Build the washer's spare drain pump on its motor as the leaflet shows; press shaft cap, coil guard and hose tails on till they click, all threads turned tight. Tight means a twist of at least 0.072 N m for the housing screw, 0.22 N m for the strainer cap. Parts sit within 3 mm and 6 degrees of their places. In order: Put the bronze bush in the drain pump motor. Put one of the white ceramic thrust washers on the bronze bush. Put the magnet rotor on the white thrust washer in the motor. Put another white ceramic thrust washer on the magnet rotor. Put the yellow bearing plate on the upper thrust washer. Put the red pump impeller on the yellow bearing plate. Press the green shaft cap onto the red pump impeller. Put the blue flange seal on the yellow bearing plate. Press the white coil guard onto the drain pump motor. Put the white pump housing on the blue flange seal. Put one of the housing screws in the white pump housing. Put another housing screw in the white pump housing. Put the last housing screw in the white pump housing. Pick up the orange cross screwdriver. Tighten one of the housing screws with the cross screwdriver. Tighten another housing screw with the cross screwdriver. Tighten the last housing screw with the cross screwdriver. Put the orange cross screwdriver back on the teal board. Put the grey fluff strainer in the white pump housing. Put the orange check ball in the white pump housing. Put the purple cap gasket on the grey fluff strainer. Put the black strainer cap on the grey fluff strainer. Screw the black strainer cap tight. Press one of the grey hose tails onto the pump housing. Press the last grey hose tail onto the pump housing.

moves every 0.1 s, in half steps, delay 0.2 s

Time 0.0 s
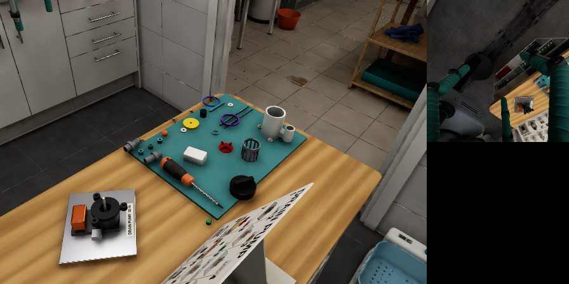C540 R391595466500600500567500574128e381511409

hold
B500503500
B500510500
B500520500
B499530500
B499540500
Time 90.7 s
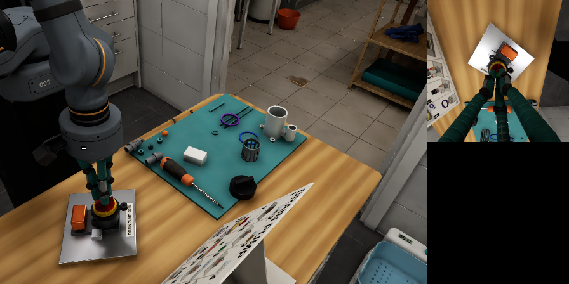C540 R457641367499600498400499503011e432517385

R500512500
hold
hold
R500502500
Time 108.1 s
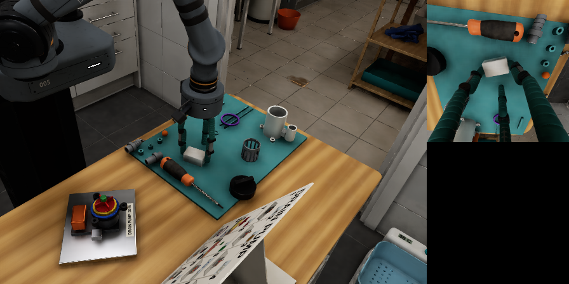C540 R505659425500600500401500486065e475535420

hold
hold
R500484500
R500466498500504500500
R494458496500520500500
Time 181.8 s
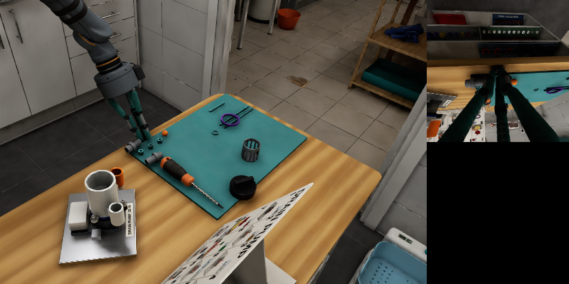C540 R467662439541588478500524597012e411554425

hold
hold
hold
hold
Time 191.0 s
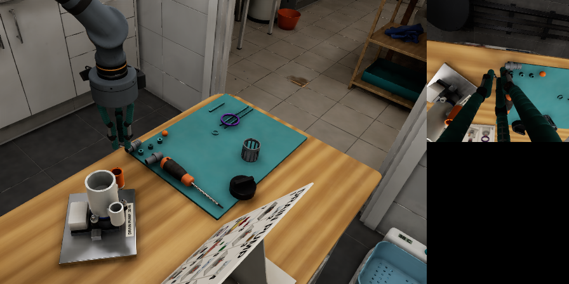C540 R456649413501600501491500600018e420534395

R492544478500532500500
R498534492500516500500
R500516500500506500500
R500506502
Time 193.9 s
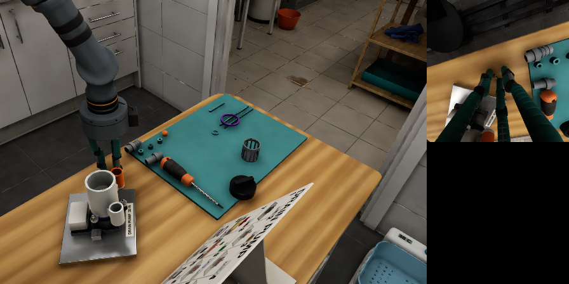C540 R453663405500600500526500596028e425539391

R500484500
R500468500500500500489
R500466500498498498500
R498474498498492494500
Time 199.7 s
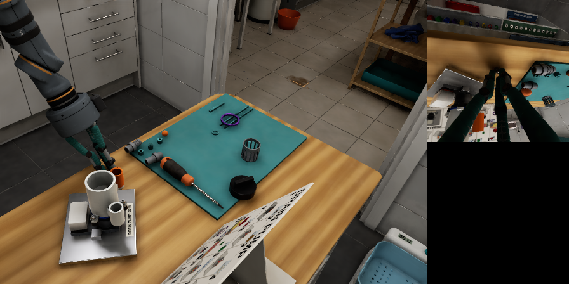C540 R452661403544588484488524596011e405541397

R498476492466458510500
R496474486454442514500
R494472480446434520500
R494472474442432524500
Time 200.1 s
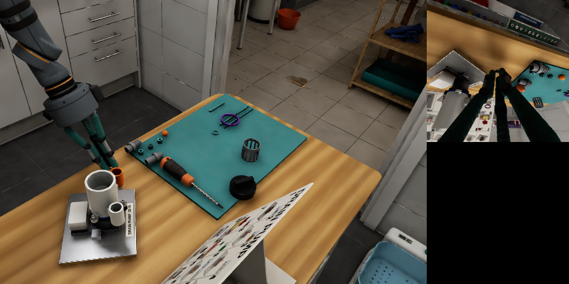C540 R452654401544588480468536588011e405536399

R494476472442432526500
R492476472444432528500
R492476472444434532500
R492476470444434534500
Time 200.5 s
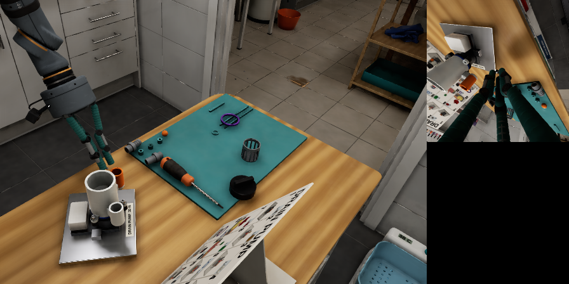C540 R451648396542584466425554539011e405532406

R494478470442436538500
R494478470444438540500
R494480470444438544500
R494482468446440544500
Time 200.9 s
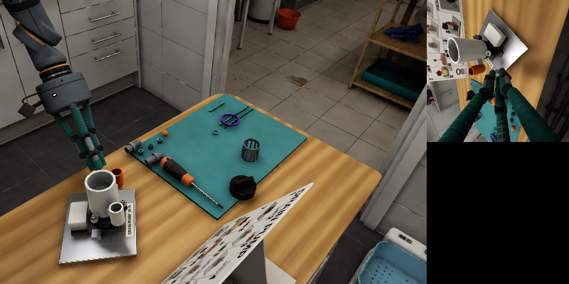C540 R449643390541578453409534477011e405530410

R496488468450446542500
R498496470456454540500
R502506478466466532500
R506512486478478520500
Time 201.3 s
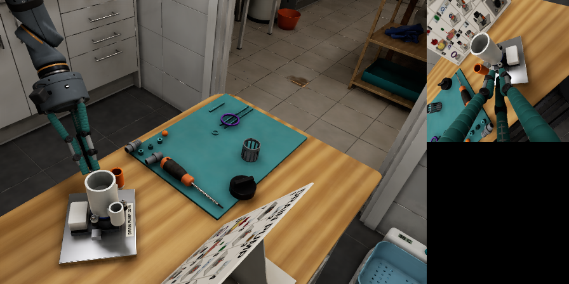C540 R448639383540570441426487434011e406531414

R508518488490490510500
R506520488
R506514492
R504506498
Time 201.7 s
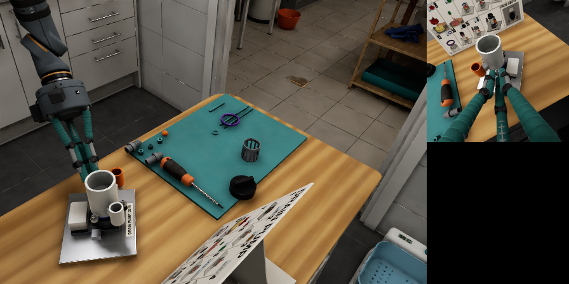C540 R449642379539566436444462426011e409536417

hold
hold
hold
hold
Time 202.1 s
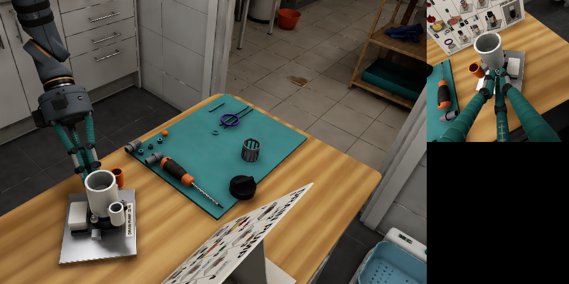C540 R450644378539566436444462426011e411537416

hold
R500502498
R502504496
R504506494
R504508494
R502508496
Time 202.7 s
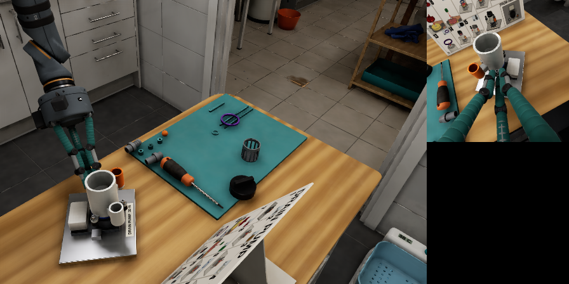C540 R450644377539566436444462426011e411538416

R502508498
R502508498
R500508498
R500508498
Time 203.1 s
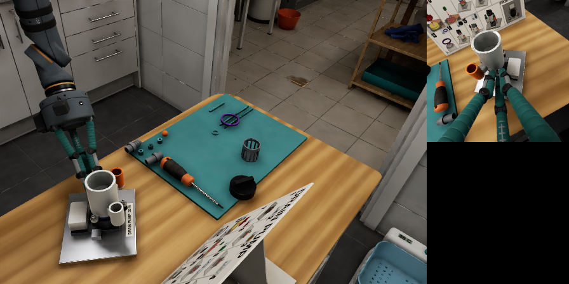C540 R450646376539566436444462426011e412539416

R500506500
R500504500
hold
R500500500
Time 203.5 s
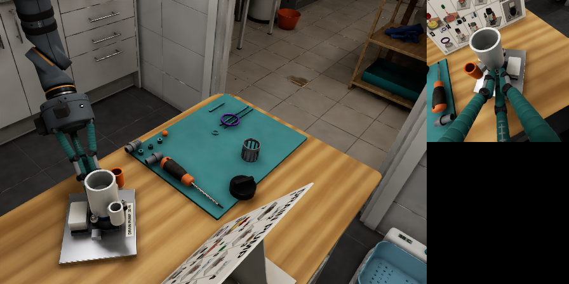C540 R450647376540566436444463426011e413541416

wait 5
R500500500500500500510
R500500498500500500506
hold
hold
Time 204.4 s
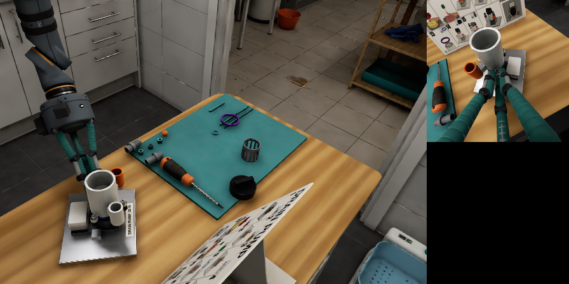C540 R450647376539566436444462426013e413541416

hold
hold
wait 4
R494490510
R488480520
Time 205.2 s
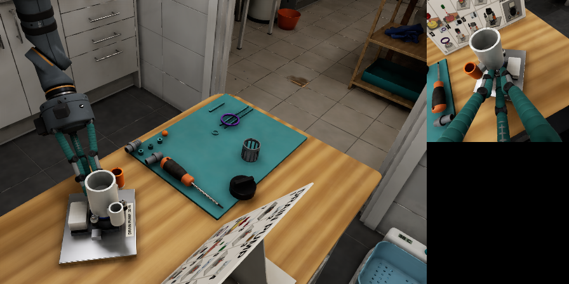C540 R450647376539566436444462426017e413541416

R488476520
R490474514
R496462506
R500448502
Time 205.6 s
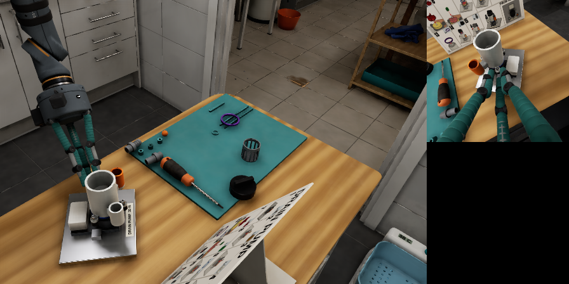C540 R448643380540566436444463426017e410538418

R500440500
R500440500
R500454500
R500470500
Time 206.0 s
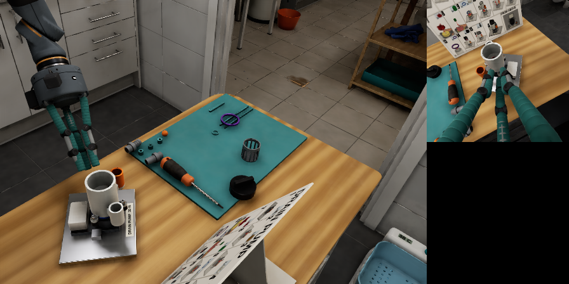C540 R448631380540566437444463426017e405529413

R500486500
hold
hold
hold
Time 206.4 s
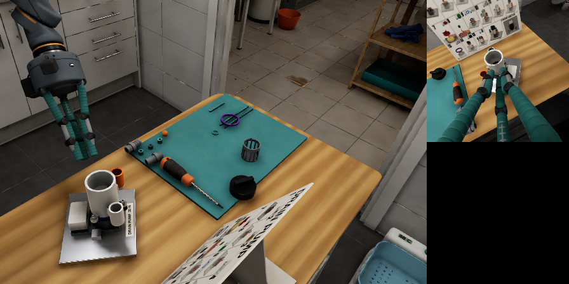C540 R448626380539566436444463426017e401523410

hold
B500503500
B500511500
R502500502 B500522500
B499534500
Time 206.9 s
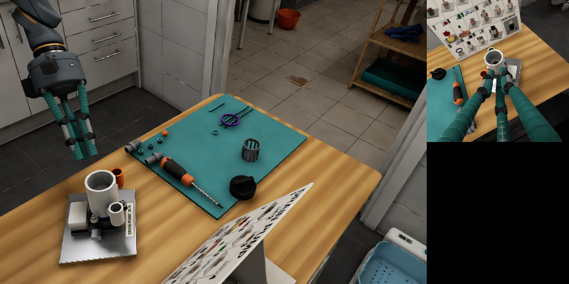C540 R448626380539566436444463426017e401524410

B499544500
B500552499
R502502500500500500500 B499558499
B498562500
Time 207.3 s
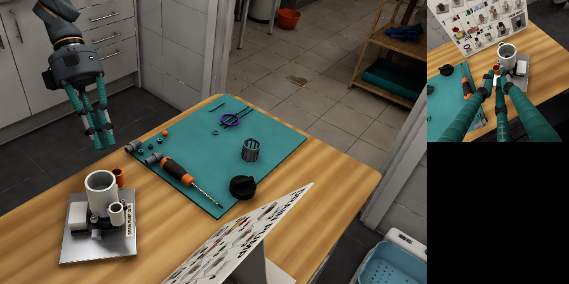C540 R457626391540566436444463426017e410524421

B499564500
B499563499
B498561499
B499556500
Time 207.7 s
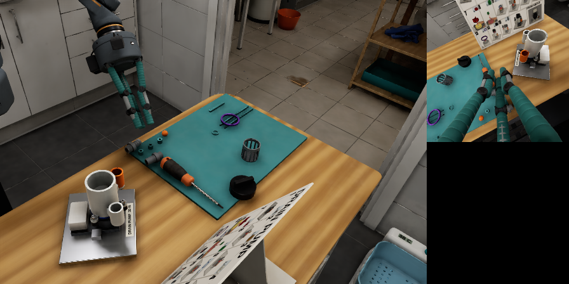C540 R475626411540566436444463426017e428524441

B500549500
B499540500
B499531500
B500520500
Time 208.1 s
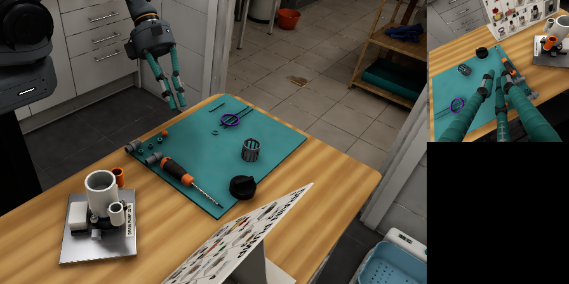C540 R491626430539566436444462427017e444524460

B500508500
hold
hold
hold
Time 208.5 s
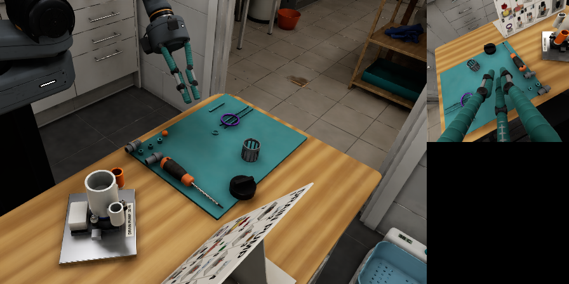C540 R498626438539566436444462427017e451524467

hold
hold
hold
R498504492510508494540
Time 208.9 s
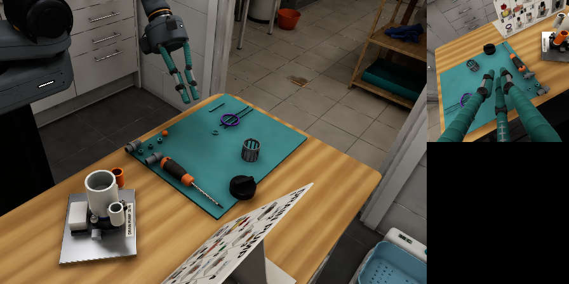C540 R497626437539566436444463426017e450524467

R498510486520520488500
R498514474532536480500
R496518466544548474500
R494524460550558474500
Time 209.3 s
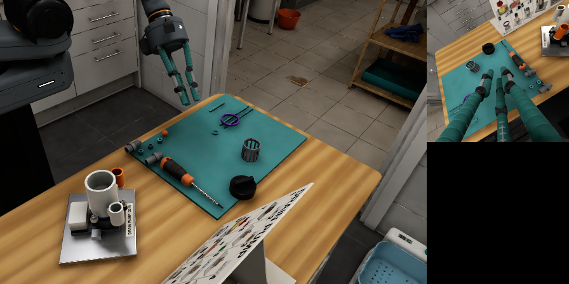C540 R497627436538569438437471428026e451523464

R494526456552566474500
R494526458552570476500
R494524458550574480500
R492524458548576484500
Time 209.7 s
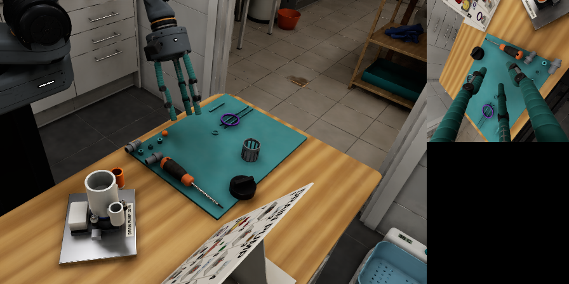C540 R496632427530582451409508458057e453519449

R494526458546576488500
R494528458542580492500
R496528460540580496500
R494530462536580500500
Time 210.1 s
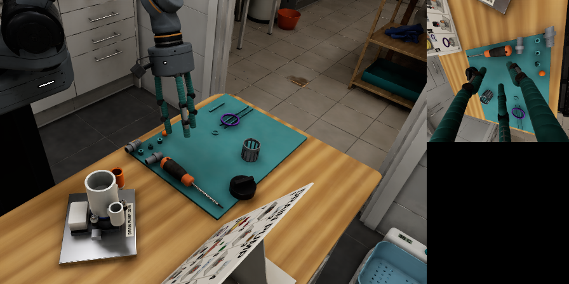C540 R494638418518593469405525521057e455517431

R494532466532578502500
R496532474528570504500
R496528484522558506500
R498522492514540506500
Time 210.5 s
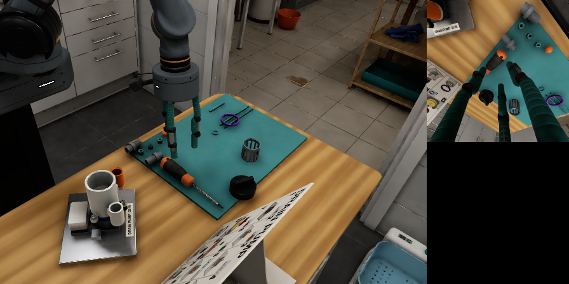C540 R493644410506599488437513577057e461519417

R498514498508524504500
R498508502504514502500
hold
R500500500
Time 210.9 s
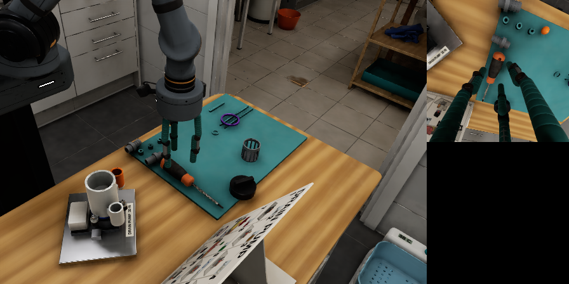C540 R493649407500600499466501594057e465523409

hold
hold
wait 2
R496510502
R494522502502498500500
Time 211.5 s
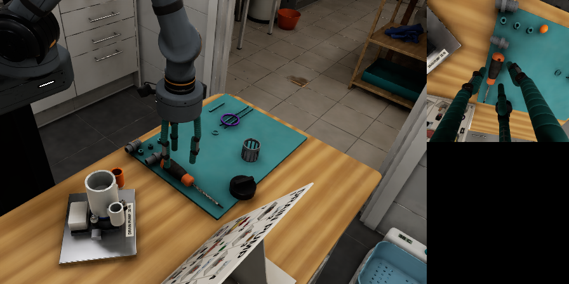C540 R493650407500600500468500595057e466523409

R496530502
R498532500
R498532500
R500528500
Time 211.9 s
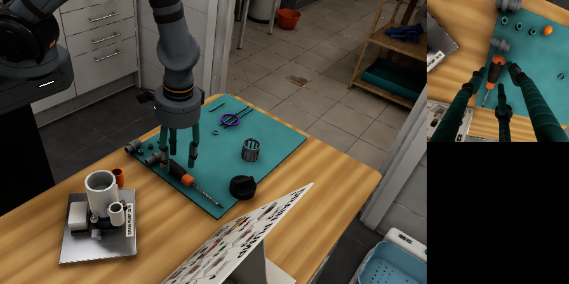C540 R492655408500600500467499595057e468526409

R500520500500498500500
R500512500500498500474
hold
hold
